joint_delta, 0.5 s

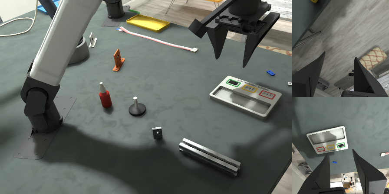R joints 20 40 57 79 87 -38, 464 -170 93, 6 8 -99, -85 53 -1, 60. L joints 1 26 76 80 90 1, 398 296 109, -2 0 -100, -1 100 0, 75. Camera 412 -677 410, -22 74 -63, 98 18 -12

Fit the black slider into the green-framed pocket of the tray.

done
